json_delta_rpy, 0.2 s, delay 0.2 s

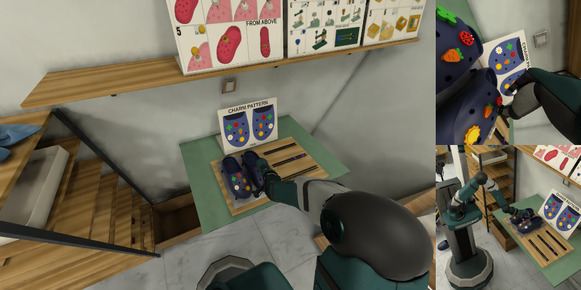R 334 542 952, 51 29 -81, -1 94 33, 17, tips 16 25 125, 15 69 126, 6 43 74. Base. Head 70 50. Camera -34 245 1618, 22 60 -77, 94 -34 0

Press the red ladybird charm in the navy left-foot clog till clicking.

{"arm": {"position": {"x": 0.2, "y": 1.1, "z": -1.8}}}
